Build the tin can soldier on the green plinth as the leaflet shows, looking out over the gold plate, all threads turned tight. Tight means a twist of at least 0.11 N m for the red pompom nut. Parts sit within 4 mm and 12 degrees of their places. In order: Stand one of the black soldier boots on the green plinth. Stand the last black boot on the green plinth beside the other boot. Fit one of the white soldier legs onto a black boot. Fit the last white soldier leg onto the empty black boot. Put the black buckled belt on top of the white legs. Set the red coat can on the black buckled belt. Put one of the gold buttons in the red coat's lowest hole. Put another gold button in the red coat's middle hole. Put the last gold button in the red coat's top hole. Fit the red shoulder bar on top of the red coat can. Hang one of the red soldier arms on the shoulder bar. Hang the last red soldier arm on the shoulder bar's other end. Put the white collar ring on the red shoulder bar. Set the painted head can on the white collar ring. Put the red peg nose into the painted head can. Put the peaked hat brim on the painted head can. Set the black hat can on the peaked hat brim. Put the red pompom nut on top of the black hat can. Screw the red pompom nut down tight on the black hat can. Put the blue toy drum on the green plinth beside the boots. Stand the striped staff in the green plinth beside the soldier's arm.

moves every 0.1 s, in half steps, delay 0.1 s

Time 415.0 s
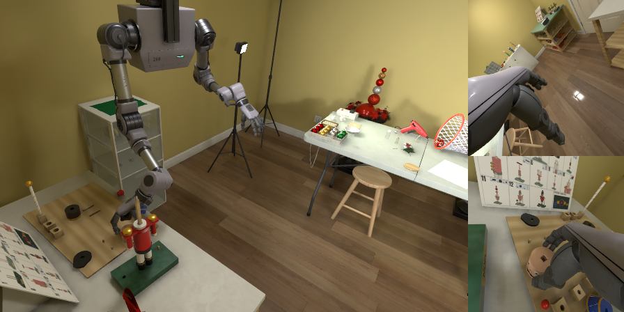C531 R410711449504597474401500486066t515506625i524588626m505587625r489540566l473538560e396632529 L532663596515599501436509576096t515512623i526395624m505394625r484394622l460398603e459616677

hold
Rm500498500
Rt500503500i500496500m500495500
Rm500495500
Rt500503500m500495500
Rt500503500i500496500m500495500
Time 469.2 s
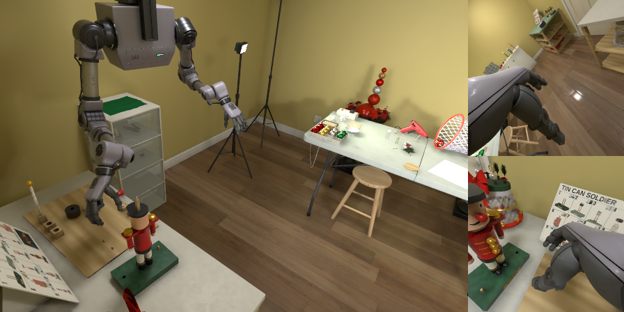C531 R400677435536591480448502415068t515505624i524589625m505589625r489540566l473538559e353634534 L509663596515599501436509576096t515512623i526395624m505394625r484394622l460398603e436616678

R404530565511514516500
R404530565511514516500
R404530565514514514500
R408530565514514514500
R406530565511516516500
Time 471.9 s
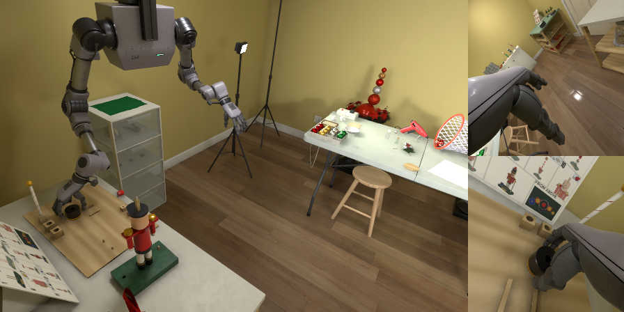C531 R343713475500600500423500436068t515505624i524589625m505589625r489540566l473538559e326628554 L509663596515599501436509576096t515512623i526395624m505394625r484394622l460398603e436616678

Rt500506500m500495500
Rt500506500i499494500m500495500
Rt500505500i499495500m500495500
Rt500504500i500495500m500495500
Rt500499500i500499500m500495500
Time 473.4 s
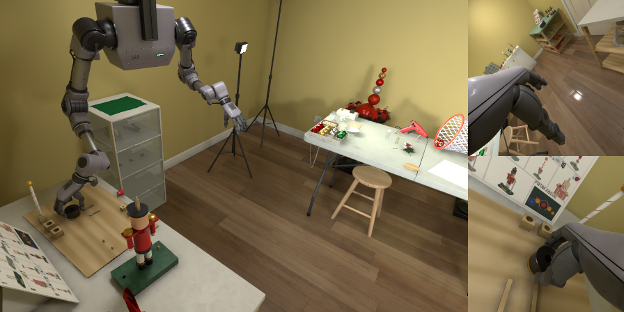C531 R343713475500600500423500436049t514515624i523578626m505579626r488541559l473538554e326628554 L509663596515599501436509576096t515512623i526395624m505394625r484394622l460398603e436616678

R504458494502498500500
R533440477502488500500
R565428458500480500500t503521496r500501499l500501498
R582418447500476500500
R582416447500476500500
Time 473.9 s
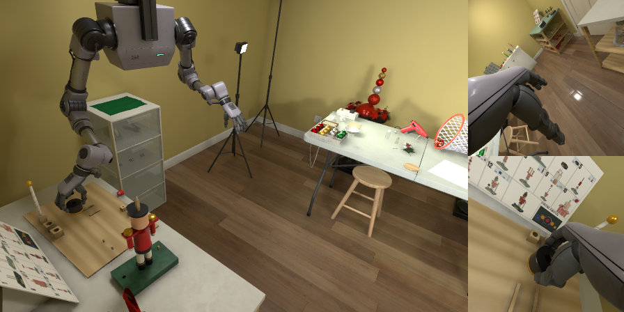C531 R355696467500600500432500427049t515515624i523579625m505579626r488542556l472540551e327629551 L509663596515599501436509576096t515512623i526395624m505394625r484394622l460398603e436616678

R580414447500476500500
R582414449500476500500
R580414449500476500500
R582414447500476500500
R582412445500476500500
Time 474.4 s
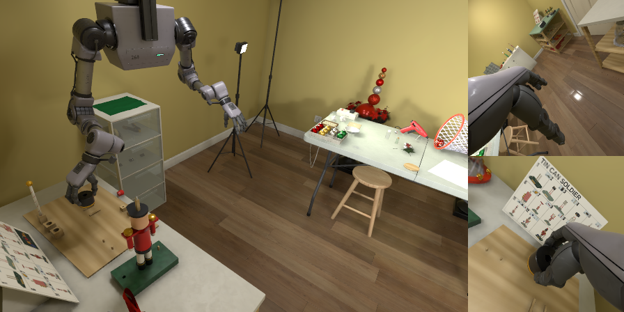C531 R377672452500600500450500413049t515515624i523579625m505579626r488542556l472540551e341633540 L509663597515599501436509576096t515512623i526395624m505394625r484394622l460398603e436616678

R582416447500476500500
R582416447500474498500
R582416447500474498500
R584416445500476500500
R586420445500476500500
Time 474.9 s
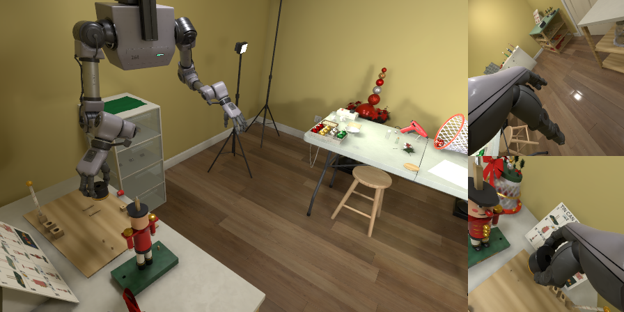C531 R397651439500600500470500405049t515515624i523579625m505579626r488542556l472540551e358633526 L509663596515599501436509576096t515512623i526395624m505394625r484394622l460398603e435616678

R588420445498474500500
R586424445498474500500
R588430443500474498500
R592434439500472498500
R586452443500472500500
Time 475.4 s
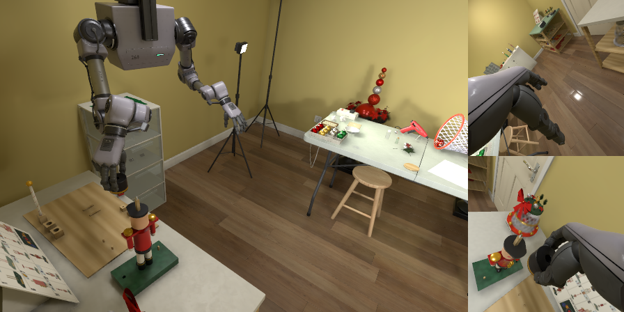C531 R424629421500600501497501400049t515515624i523579625m505579626r488542556l472540551e386620506 L509663596515599501436509576096t515512623i526395624m505394625r484394622l460398603e435616678

R576474453498476500500
R551498468498484498500
R527518485
R506520496500498500500
hold
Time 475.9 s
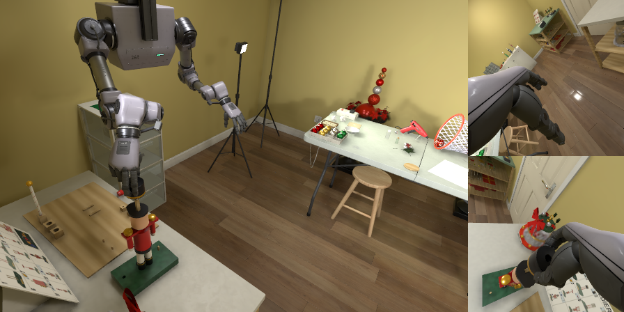C531 R436628414500600501510501401049t515515624i523579625m505579626r488542556l472540551e394613501 L509663597515599501436509576096t515512623i526395624m505394625r484394622l460398603e436616678

hold
hold
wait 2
R502502502498500500500
R502504506494500504500
R502508506492500506500
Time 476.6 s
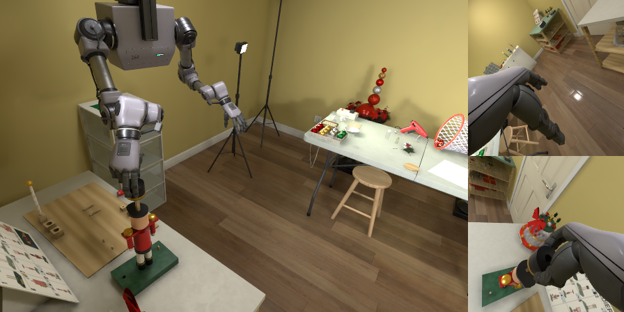C531 R436628414500600500510500401049t515515624i523579625m505579626r488542556l472540551e394613501 L509663596515599501436509576096t515512623i526395624m505394625r484394622l460398603e436616678

R502512504
R500512500t501521496r500501499l500501500
R500510500
R500510500
R500510500
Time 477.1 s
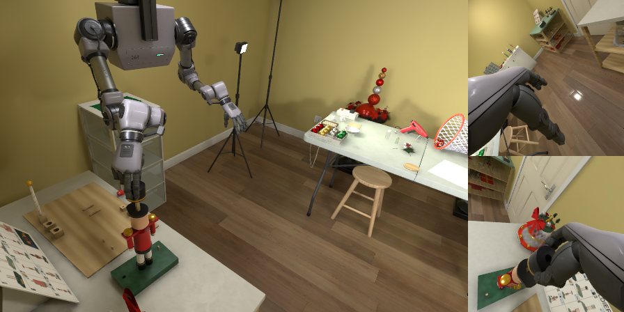C531 R436631415497600496510497401049t514515624i523579625m505579626r488543556l472540551e394615504 L509663596515599501436509576096t515512623i526395624m505394625r484394622l460398603e436616678

R500510500
R500510500
R500510500
R500510500
R500508500
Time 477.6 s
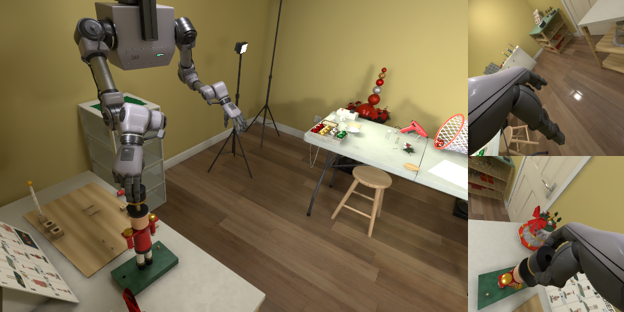C531 R436634415497600496510497401049t514515624i523579625m505579626r488543555l472541551e394616505 L509663596515599501436509576096t515512623i526395624m505394625r484394622l460398603e436616678

hold
hold
hold
R500518500
R500538500
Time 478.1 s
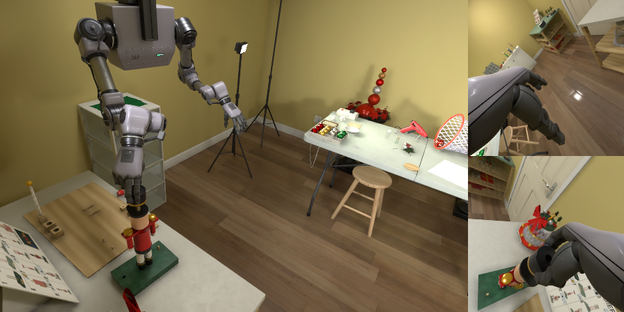C531 R436635415498600496510496401049t514515624i523579625m505579626r488543555l472541551e393616505 L509663596515599501436509576096t515512623i526395624m505394625r484394622l460398603e436616678

R500542502
R500530500
R500518500
hold
hold
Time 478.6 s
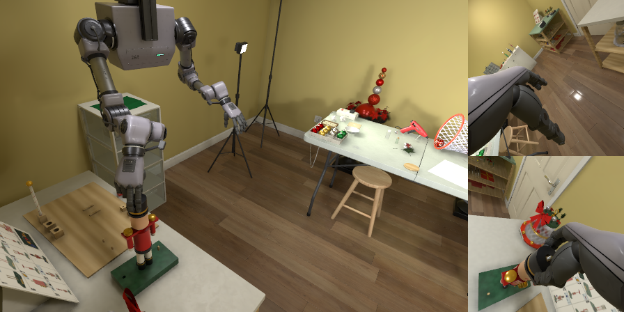C531 R436643415497600496510497401049t514515624i523579625m505579626r488543555l472541551e392618507 L509663596515599501436509576096t515512623i526395624m505394625r484394622l460398603e436616678

R500500500t502516498i499492499m500492498
Rt501505500i500497500m500497500
Rt500499500i500501500m500501500
hold
Ri500501500m500501500
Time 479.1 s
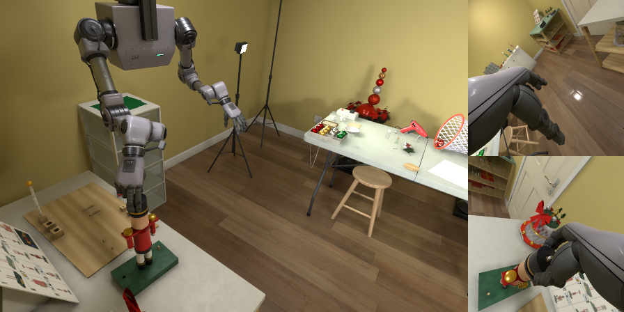C531 R436643415497600496510497401052t514513624i523580625m505580626r488543555l472541551e392618507 L509663596515599501436509576096t515512623i526395624m505394625r484394622l460398603e436616678

Rt500499500i500501500m500501500
Rt500497500i500503500m500503500
Rt500493500i501506500m500506500r500499503l500499502
Rt501493500i501506500m500506500r500497506l501498505
Rt501496500r500497507l501497505
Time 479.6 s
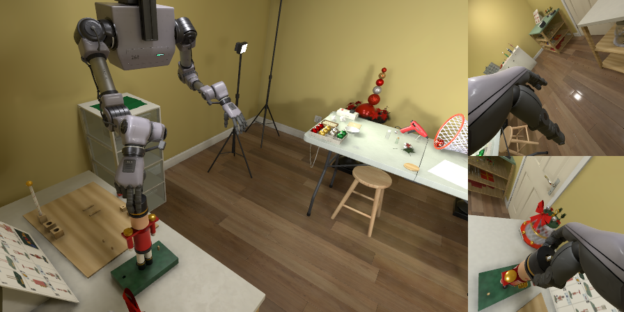C531 R436643415497600496510497401059t514510624i524584625m505584626r488543556l472540551e392618507 L509663596515599501436509576096t515512623i526395624m505394625r484394622l460398603e436616678

Rr500499506l500498505
Rr500500504l500499504
R500498500r500500503l500500503
R496484500
R490468500500502498500
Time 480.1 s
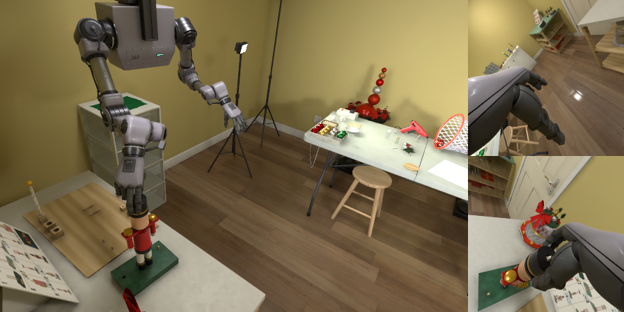C531 R436642415497600496510497401067t515506624i524587625m505588626r489540565l473537559e392618506 L509663596515599501436509576096t515512623i526395624m505394625r484394622l460398603e436616678

R486458500500512488500
R484456503503520478500
R488466506505522478500
R492478506503518482500
R498490502500510490500
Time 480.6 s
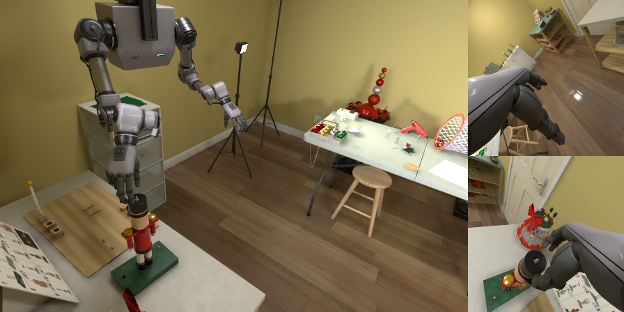C531 R433632416511599497496498400067t515506624i524587625m505588626r489540566l473537559e389618505 L509663596515599501436509576096t515512623i526395624m505394625r484394622l460398603e436616678

R498498500
hold
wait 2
Rt500498500i500503500m500495498
Rt500493501i501509501m500480490
Rt500487500i501513500m500461470
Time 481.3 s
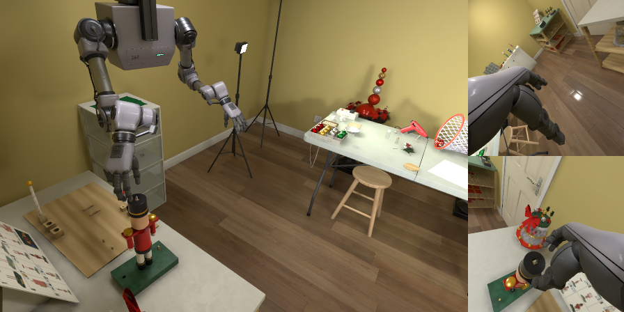C531 R433632416514599497493498400067t515504624i524589626m505584624r489540566l473537559e388618505 L509663596515599501436509576096t515512623i526395624m505394625r484394622l460398603e436616678

Rt500486499i501513499m500464456
Rt501490498m500480462
Rm500495480
hold
Rt500499500
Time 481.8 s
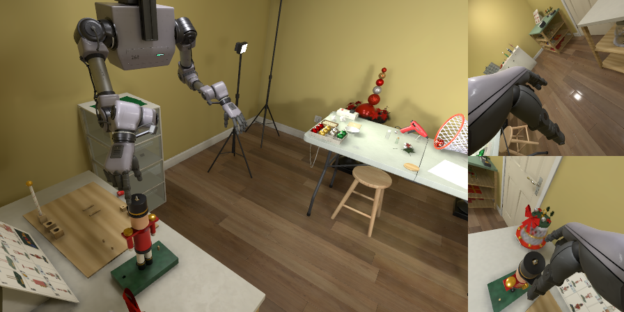C531 R433632416514599497493498400071t515488623i526605625m505543576r489540566l473537559e388618505 L509663596515599501436509576096t515512623i526395624m505394625r484394622l460398603e436616678

Rt500501500i500496501
R500500502500502498500t499505501i499493501
R498500502502504496500t499507502i499494501
R496500502502506492500t500507501i500495500
R494500502500510490500i499496500
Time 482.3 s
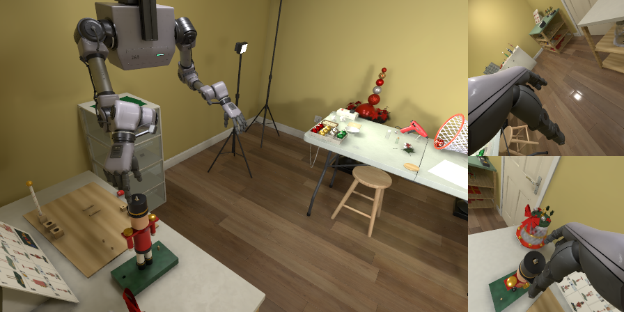C531 R433632416517598498490499400061t515494625i525597626m505543575r489540566l473537559e387619505 L509663596515599501436509576096t515512623i526395624m505394625r484394622l460398603e436616678

R490502506500512488500i499496500
R488502508502514486500i500496500
R486502508503516482500t500502499i500496500
R486504510503518480500t500504500i500496500
R486504510503520480500t500505500i500496500
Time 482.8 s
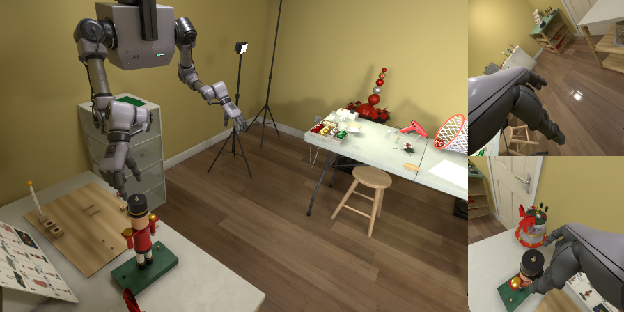C531 R430632418531595495476503403053t515499624i524590626m505543575r489540566l473537559e382622507 L509663596515599501436509576096t515512623i526395624m505394625r484394622l460398603e436616678

R486506510503520480500t500505500i500496500
R484506509503520480500t500505500i500496500
R484508511503520480500t500505500i500496500
R486510512503520480500t500505500i500496500
R486510510503520480500t500504500i500496500
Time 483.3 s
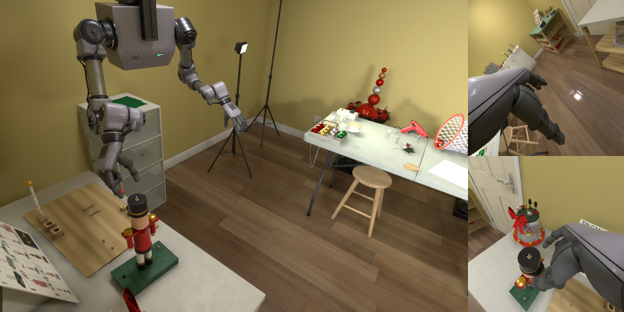C531 R427634421547588490459512409042t515506624i524584626m505543575r489540566l473537559e374626511 L509663596515599501436509576096t515512623i526395624m505394625r484394622l460398603e436616678

R486512510503522478500t500504500i500496500
R486514510503520478500i500495500
R486516510503520480500t500503500i500495500
R486516510501520480500t500503500i500495500
R488518510501520480500t499503500i499494500
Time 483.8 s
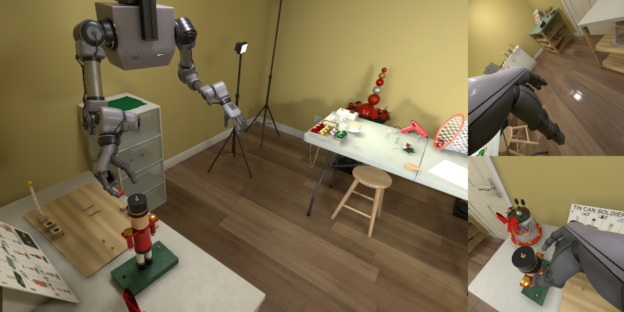C531 R423637423561577481446523419033t516511624i523576626m505543575r489540566l473537559e367629516 L509663596515599501436509576096t515512623i526395624m505394625r484394622l460398603e436616678

R488522510503520480500t499503500i499494500
R490524508503520480500t500504500i500494500
R492526508503520480500t500504500i499494500
R492530508503520480500t500505500i499494500
R494534508503520478500t500505500i499494500
